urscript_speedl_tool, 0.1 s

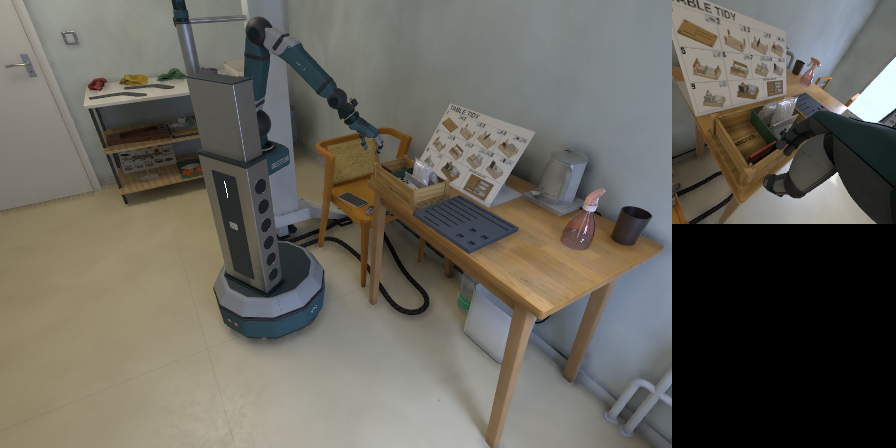R 133 569 1387, 18 95 25, 79 2 -62, 40, tips 15 19 124, 23 74 126, 6 74 125. Base. Camera 1475, -1 56 83, 100 2 0

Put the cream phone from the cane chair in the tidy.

speedl(in_tool([0.041, -0.137, 0.161, 0.67, 0.28, 0.96]), a=5)
rq_move(18)
set_thumb([-0.001, -0.075, 0.001])
set_index([0.000, 0.069, 0.001])
set_middle([0.000, 0.100, 0.001])
set_base([0.000, 0.000, 0.00])
